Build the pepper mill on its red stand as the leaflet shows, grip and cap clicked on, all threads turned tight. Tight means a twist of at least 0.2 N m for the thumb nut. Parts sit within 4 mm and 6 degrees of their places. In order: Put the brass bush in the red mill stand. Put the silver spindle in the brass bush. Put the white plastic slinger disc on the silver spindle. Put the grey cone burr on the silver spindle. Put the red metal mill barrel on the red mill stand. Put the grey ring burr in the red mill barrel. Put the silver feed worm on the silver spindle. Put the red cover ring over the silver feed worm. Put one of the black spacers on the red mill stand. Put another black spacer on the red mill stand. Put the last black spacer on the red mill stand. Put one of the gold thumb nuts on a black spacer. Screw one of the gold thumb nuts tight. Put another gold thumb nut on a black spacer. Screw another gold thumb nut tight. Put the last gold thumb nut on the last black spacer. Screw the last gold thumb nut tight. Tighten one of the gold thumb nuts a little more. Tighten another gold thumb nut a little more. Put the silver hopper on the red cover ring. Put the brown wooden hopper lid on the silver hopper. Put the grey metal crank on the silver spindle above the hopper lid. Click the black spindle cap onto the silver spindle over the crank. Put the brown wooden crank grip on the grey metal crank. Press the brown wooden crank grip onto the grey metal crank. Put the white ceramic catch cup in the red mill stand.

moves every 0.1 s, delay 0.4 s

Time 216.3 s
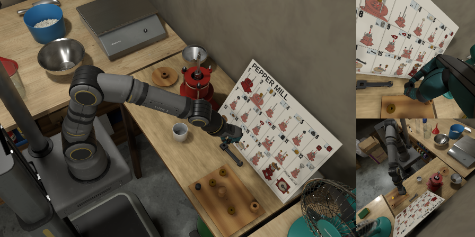C555 R546751404501600509600500494005t512525604i514547606m505537553e445679402

R493481570499511500500
R491483570499512500500
R488485570498513500500
R486487571498514500500
R484490570498516501500
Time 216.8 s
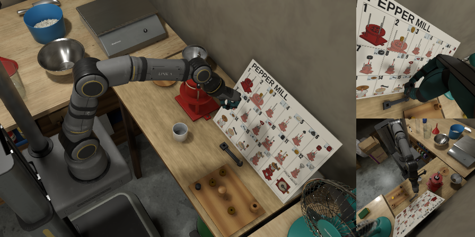C555 R546740435502600509598500480005t512525604i514547606m505537553e445680410

R482495568497518501500
R481500564497520502500
R483507552497520502500
R487512537497518503500
R491517521498514502500
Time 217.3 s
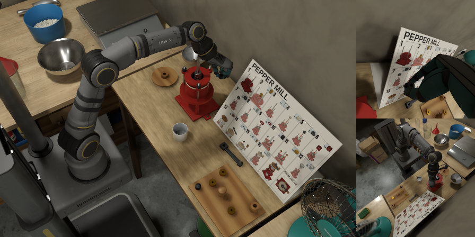C555 R541734463503600506593500462005t512525604i514547606m505537553e449686424

R496519510498510502500
R498514503
hold
hold
hold
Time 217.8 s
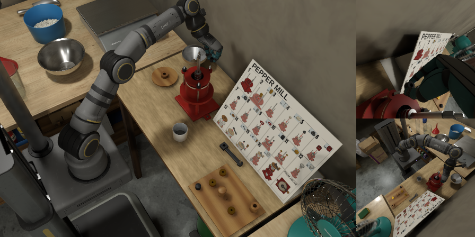C555 R535736483501600501581500441005t512525604i514547606m505537553e457704441

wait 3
R500499498
hold
R500499498
hold
hold
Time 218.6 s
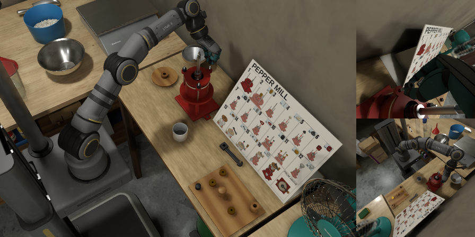C555 R534740484500600500577500436005t512525604i514547606m505537553e459707443

hold
R501501498499500498500
R501502498498500497500
R500503498
R500504499
R500506499
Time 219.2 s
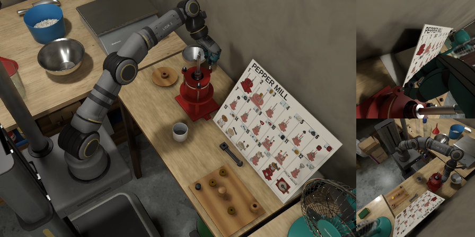C555 R534740484500600500577500436005t512525604i514547606m505537553e458706443

R500507499t503511497m500501500
R501508499
R501508499
hold
hold
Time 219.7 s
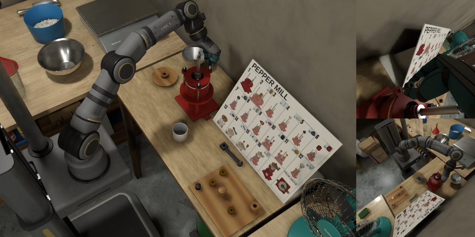C555 R534742483503600498577497436005t512525604i514547606m505537553e457705443

hold
Rt500512497
hold
hold
R500504500
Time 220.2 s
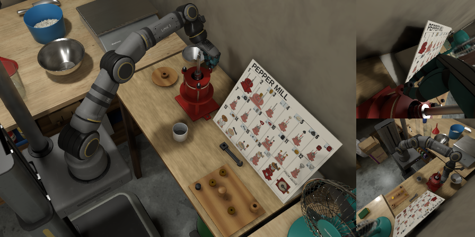C555 R534744483502600498577497436005t514525605i514547606m505538553e456705443

R500509500
R500511499
R500511499
hold
hold
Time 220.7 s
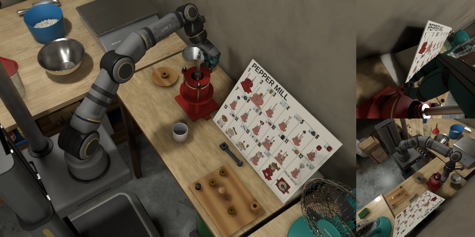C555 R534745483502600498577497436005t513525605i514547606m505538553e456705443

hold
hold
Rt501509498i501491497
Rt500503499i500497499
Rt500499500i500501500
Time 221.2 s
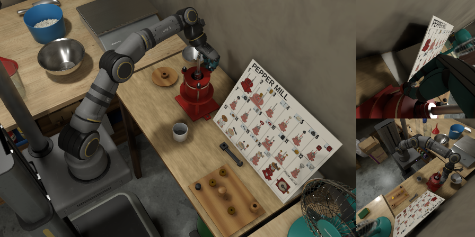C555 R534748483503600498577497436005t513525605i514547606m505538553e455704443

Rt500499500i500501500
Rt500498500i500502500
Rt500498500i500502500
Rt500494500i499507500m500500501
Rt500495500i499509500m500500502
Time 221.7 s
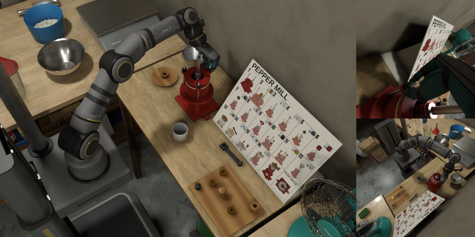C555 R534748483503600498577497436007t513523605i513548606m505538553e455704443

Rt500498500m500499504
Rt500502500m500499506
Rm500499504
Rm500501503
Rm500500502
